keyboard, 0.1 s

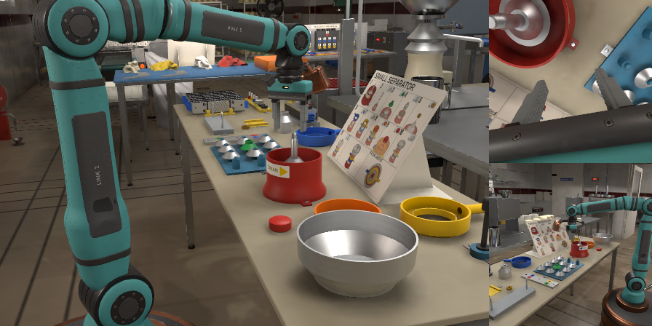R 113 301 1283, 0 100 -1, -85 0 53, 67. Camera 445, -1 30 95, 100 3 0

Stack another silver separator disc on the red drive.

> a1 f8 w21
